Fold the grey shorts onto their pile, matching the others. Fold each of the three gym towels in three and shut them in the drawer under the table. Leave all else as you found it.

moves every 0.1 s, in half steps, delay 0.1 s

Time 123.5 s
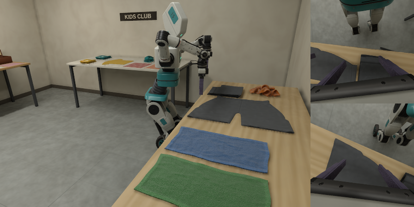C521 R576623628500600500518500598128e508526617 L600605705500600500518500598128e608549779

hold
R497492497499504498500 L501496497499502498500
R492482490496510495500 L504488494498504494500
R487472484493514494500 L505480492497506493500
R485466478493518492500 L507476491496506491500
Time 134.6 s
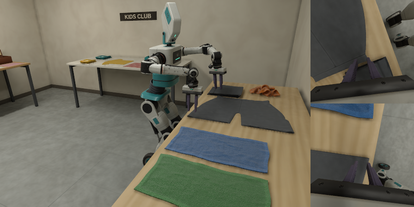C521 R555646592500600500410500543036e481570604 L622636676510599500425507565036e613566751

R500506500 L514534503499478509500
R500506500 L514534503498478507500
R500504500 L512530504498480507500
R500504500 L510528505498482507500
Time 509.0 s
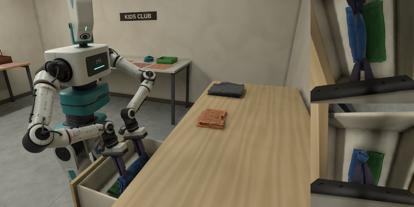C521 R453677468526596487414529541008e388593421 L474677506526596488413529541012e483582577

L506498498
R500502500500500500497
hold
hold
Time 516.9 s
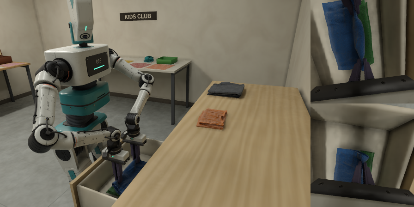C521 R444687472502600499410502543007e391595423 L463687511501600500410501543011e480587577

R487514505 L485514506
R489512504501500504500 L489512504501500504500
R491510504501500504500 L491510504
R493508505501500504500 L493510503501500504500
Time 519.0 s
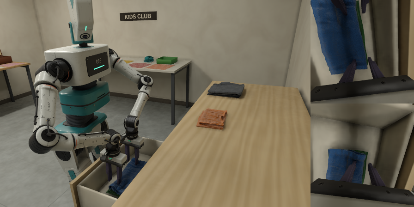C521 R438690474494600503410493543046e391596423 L456690514493600503410493543046e478590577

R499472498503500497500 L502478499
R501470497504500494500 L502474499499500498500
R503470497506500493500 L504470499499500496500
R503474497508500493500 L504466499499500496500
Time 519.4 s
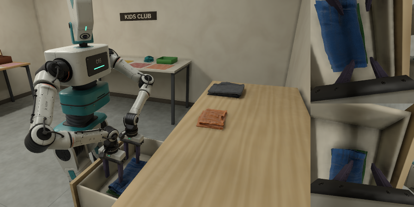C521 R438684474497600505410495543070e389593421 L456686514495600503410494543060e480588578

R502480493510500492500 L504462499499500496500
R500486489512500493500 L506458498498500494500
R502488482514500492500 L510456498498500494500
R503488475517500489500 L516452498496500495500
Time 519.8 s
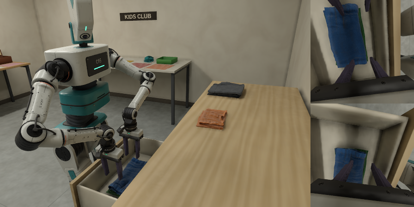C521 R438680473503599512409497542070e383588417 L457678514498600501410498543060e482584579

R503490469521500488500 L520450496497500493500
R503492464525500486500 L522448496497500493500
R502494461525500488500 L525450497497500493500
R503496458525502488500 L525450499497500493500
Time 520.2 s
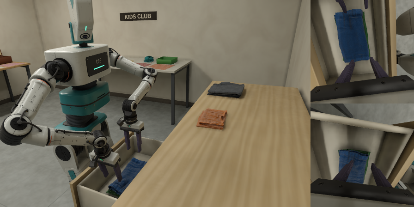C521 R439677465512595530409499542070e373576412 L462665513504600498410505543060e487576582

R505496457525502486500 L523452498497500493500
R504498462523500487500 L523458498497500493500
R504498477514500492500 L514474499
hold
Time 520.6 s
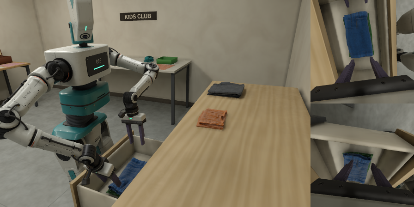C521 R440677456521587545410500543070e368572411 L467655512510599495410511543060e489571583

hold
hold
hold
hold
R500480500496500500470 L507494506500498500480
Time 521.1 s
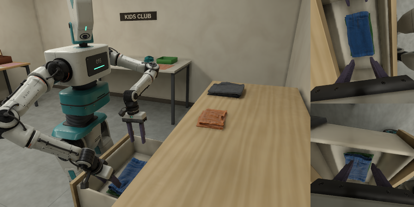C521 R440677456521586546410500543070e368572411 L467655512510599495410511543060e489571583

R503458501492500501500 L515486511
R506446504490500502500 L521482515499498498500
R507442506488500502500 L522480517499496498500
R510440509487498501500 L524478518e509478524
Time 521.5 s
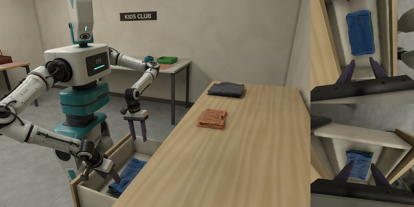C521 R441668457521589540410502543046e367566409 L471652515510599495410511541040e490568587

R515438511487498501500 L525478520500496500500
R520440514486498501500 L528476521499496498500
R521442515484498504500 L530474523499496498500
R527446520484498502500 L531474524499496498500
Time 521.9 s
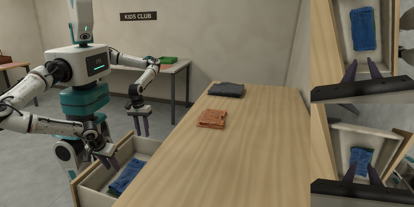C521 R444654459519593530409506541040e368564409 L476647519512599495409513538040e492563593

R531450524484498502500e545518500 L529474525500496500500
R541452533484498502500 L531472524500496500500
R548454541484498502500 L532472526499496498500
R555458547484496502500 L530474527501496497500
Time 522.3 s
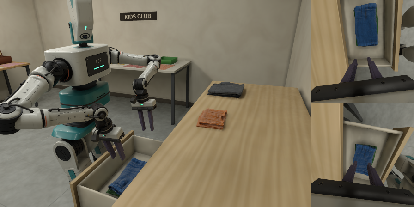C521 R452643465518597518408509539040e382571410 L483641525512599495407513536040e493559601

R561462551484496502500 L530474523501496497500
R564468554483496500500 L528476521500496500500
R563472557483496500500 L528476521500496500500
R563476557484496502500 L525478520499496498500
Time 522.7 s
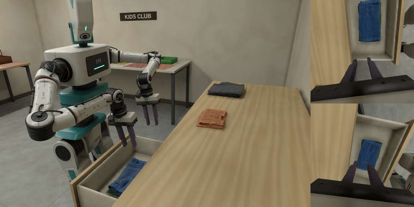C521 R465635476516598506407513535040e408579418 L490636530513599495407514533040e493556607

R562480555486496501500 L522480517
R559484552487496501500 L519482516500498500500
R552488544489496500500 L518484514499496498500
R530494527 L512492508
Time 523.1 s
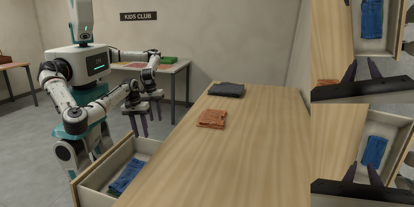C521 R479631488515599496406515531040e428579432 L494631533514599495406515531040e492554611

R508498510
R500500500
hold
B499500500
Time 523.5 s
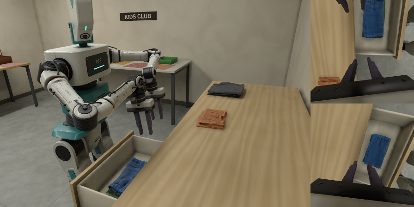C521 R481630490515599495406516530040e429579433 L495631534515599495406516530040e492553612

B492500500
B478500500
B463500500
B451500500
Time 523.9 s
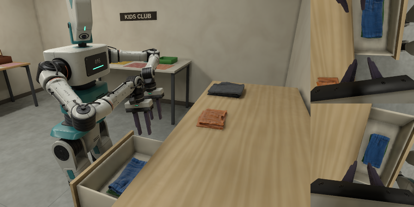C521 R476631492515599495406515530040e421579436 L490631536515599495406515530040e484553614

B445500499
B444500499
B449500500
B459500500
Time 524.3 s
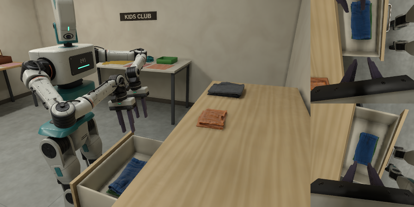C521 R455630498515599495406516530040e403579441 L470631542515599495406516530040e467553620

B473500500
B489500500
B499500504
B502500510
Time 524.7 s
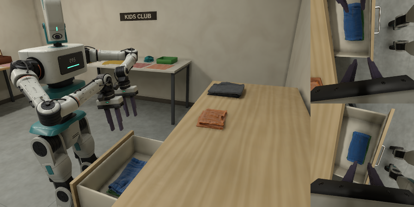C521 R443630502515599495406516530040e391579445 L457630546515599495406516530040e454553624

B501500519
B500500527
R501500502 B500500535
L501500502 B500500542
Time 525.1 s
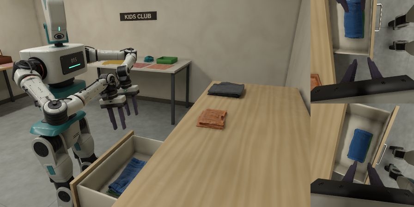C521 R447630508515599496404516524040e400579449 L458631553515599496404516524040e449553632

R501500502 B499500549
B499500556
B500500562
R501500502 L501500502 B500500567
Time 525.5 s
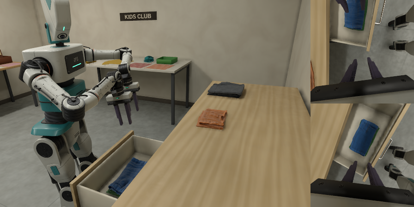C521 R453630522516599498402516511040e413579456 L458631568516599498402516511040e440553644

B500500571
B500500575
B500500578
B500500580
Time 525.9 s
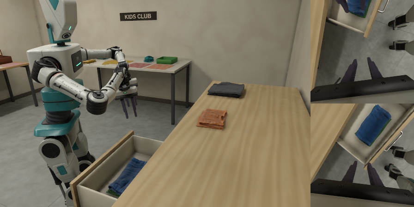C521 R458630549516599502402516487040e438579478 L452630595516599502402516486040e412553666

B500500581
L498500501 B500500582
B500500582
B500500581
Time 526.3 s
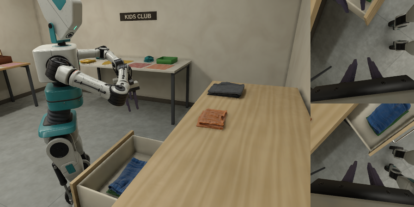C521 R457630577515599506408516463040e455579503 L439631619515599506409516463040e383553678

B500500579
B500500576
B500500572
B500500568
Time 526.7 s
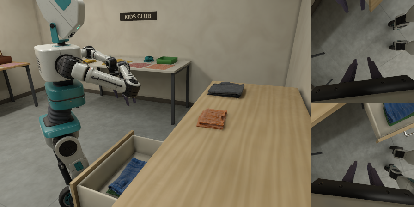C521 R449630602513599509420516442040e465579529 L422631639513599509420516442040e354553683

B500500563
L502500499 B500500558
B500500552
B500500545
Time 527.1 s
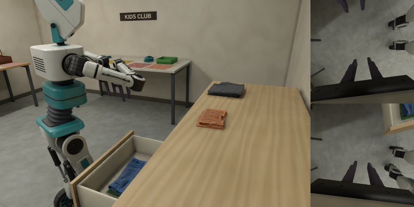C521 R439630620511599511432516428040e468579551 L406631652511599511432516428040e332553682

B500500537
B500500530
R501500497 B500500522
L502500499 B500500514
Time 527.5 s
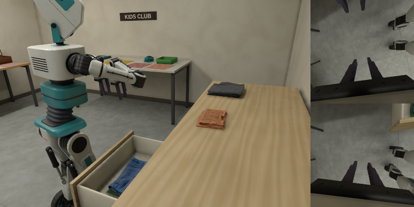C521 R432630629510599512440516421040e468579562 L395631657510599512440516421040e320553680

R502500499 B500500506
B505500501
B515500499
B526500500
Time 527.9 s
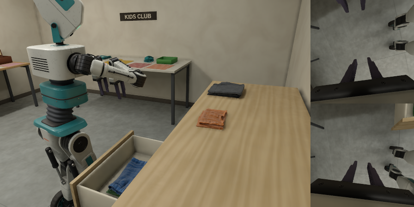C521 R431630631510599513442516420040e469579564 L394630658510599513442516420040e320553680

B537500500
B546500500
B554500500
B560500500
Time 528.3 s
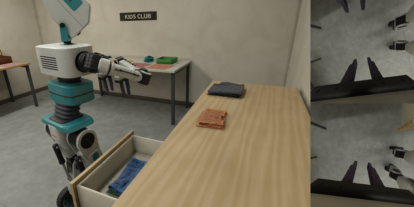C521 R440630643510599513441516421040e478579575 L403630670510599513442516420040e329553692

B564500500
B565500500
B565500500
B564500500
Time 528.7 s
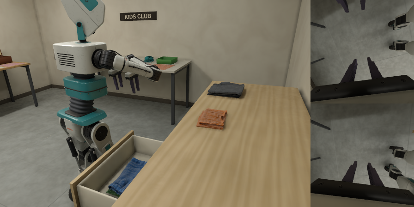C521 R459630668510599513441516421040e498579603 L421631696510599513442516420040e349553720

B561500500
B555500500
B547500500
B538500500
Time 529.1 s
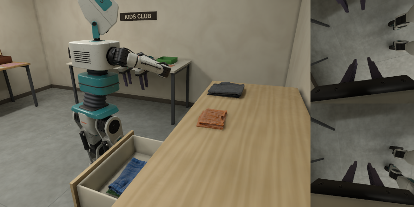C521 R474631689510599512441516420040e513579623 L437631716509599512442516420040e364553740

B529500500
B518500500
B507500500
L499498496 B502500496
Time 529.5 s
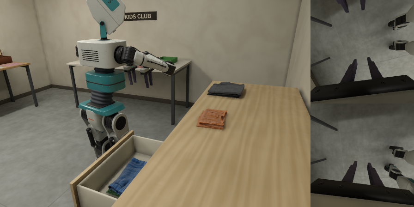C521 R481631698509599512441516420040e518579630 L444631725509599512442515420040e369553747

B502500490
B506500482
B509500474
R502500499 B512500467
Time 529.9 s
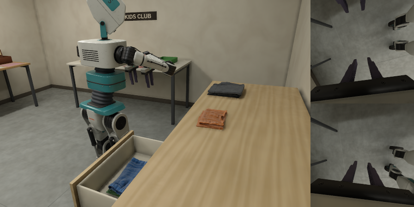C521 R483630696510599512439516422040e519579627 L447630724510599512439516422040e373553749

R501500497 L502500499 B514499461
B516499454
B518499448
B519499442
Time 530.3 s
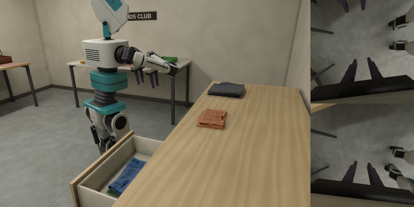C521 R497630688512599511429516431040e523579614 L465631722512599511429516431040e399553757

L500500500500502500500 B521499437
L502500499 B523499432
R502500499 L502500499 B524499428
B525498425
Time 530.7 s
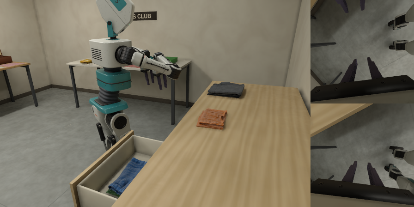C521 R511630677513599509419516444040e524579601 L486631715513599509418516445040e423553761

B526498422
B527498419
B527498418
B528498417
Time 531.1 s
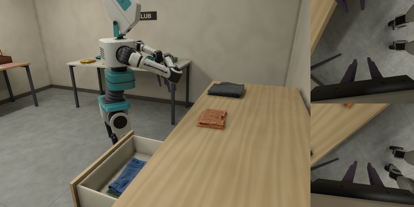C521 R530630654515599505407516468040e522579574 L516631698515599505406516469040e472553757

R499500498 B528498417
B528498418
B527498419
B526498420
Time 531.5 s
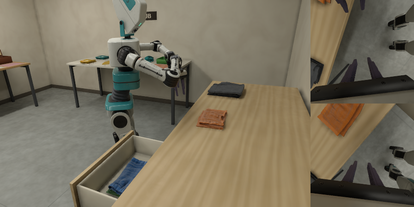C521 R542630628516599501402516492040e514579553 L539631674516599501401516493040e511553743

B525498423
B525498427
B524498430
B522499434
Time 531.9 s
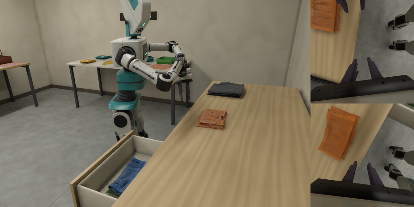C521 R547630603516599497402516515040e502579537 L554631649515599497403516516040e543553722

B520499440
L498500501500500500500 B518499446
R501500502 B516499451
L500500500 B514499457
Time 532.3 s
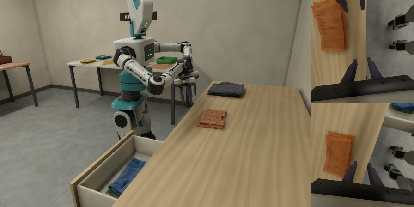C521 R546630583515599495407516532040e491579526 L561631627515599495407515533040e563553702

B512500464
L501498502 B510500471
R501500502 B507500478
B505500486
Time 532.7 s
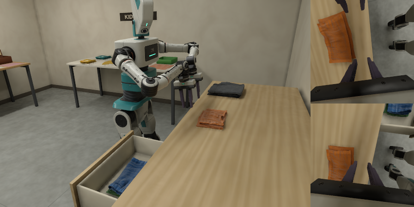C521 R544630573514599493410516541040e486579523 L564631615514599493410515542040e570553692

L499500503500498500500 B502500493
hold
hold
hold
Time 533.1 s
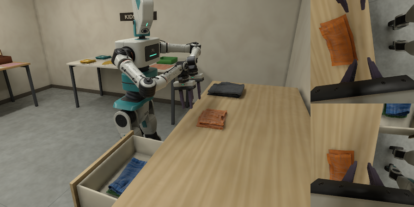C521 R544630570514599493411516544040e484579521 L564630612514599493411515543040e573553688

hold
R518506495 L515506494
R535512491 L528510489
R544516487499498498500 L535516486499498498500
